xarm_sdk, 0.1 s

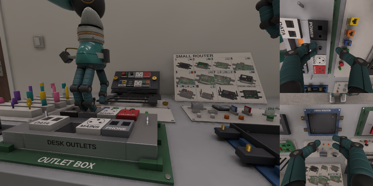R 412 -231 216, 0 0 -100, 0 100 0, 30, tips 0 -24 146, 12 23 147, -12 23 147. L 464 158 62, 2 0 -100, 100 -5 2, 48, tips 0 33 145, 12 -32 145, -12 -32 145. Base. Camera 182 10 133, 98 11 -15, 11 -99 0
right.set_servo_cartesian([412.2, -230.6, 215.8, 179.9, 0.1, 179.9])
right.set_gripper_position(205)
right.move_thumb(0.0, -24.1, 145.6)
right.move_index(11.5, 23.5, 146.7)
right.move_middle(-11.5, 23.5, 146.7)
left.set_servo_cartesian([463.8, 157.8, 62.1, 178.8, 0.0, 87.2])
left.set_gripper_position(326)
left.move_thumb(0.0, 33.4, 145.0)
left.move_index(11.5, -31.8, 145.3)
left.move_middle(-11.5, -32.2, 145.3)
base.move(0.0, 0.0, 0.0)

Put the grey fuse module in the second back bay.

right.set_servo_cartesian([413.9, -230.7, 215.8, 179.9, 0.0, 179.9])
right.set_gripper_position(207)
right.move_thumb(0.0, -24.3, 145.6)
right.move_index(11.5, 23.0, 147.0)
right.move_middle(-11.5, 23.0, 147.0)
left.set_servo_cartesian([465.1, 157.9, 64.1, 177.7, 0.0, 87.5])
left.set_gripper_position(356)
left.move_thumb(0.0, 35.4, 145.0)
left.move_index(11.5, -35.8, 148.3)
left.move_middle(-11.5, -35.2, 148.3)
base.move(-0.1, 0.0, 0.0)
